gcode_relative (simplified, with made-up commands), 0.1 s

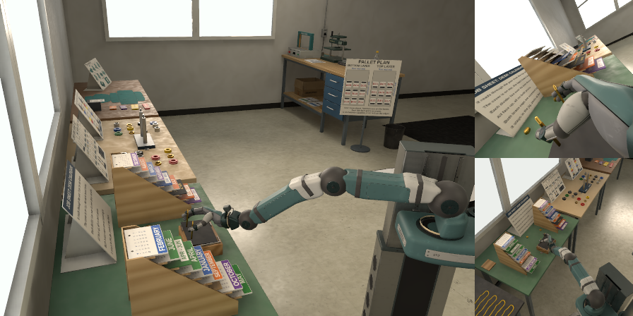R -31 -857 935, 47 -84 -28, -86 -50 5, 73, tips 14 2 124, 21 91 125, 5 90 125. Base. Camera 1230 -479 1750, -91 -14 -38, -16 99 2

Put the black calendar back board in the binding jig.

G91 G1 X0.0 Y0.9 Z0.0 A0.0 B0.0 C0.0 S58.4
M100 (thumb) 1.7 0.0 0.8
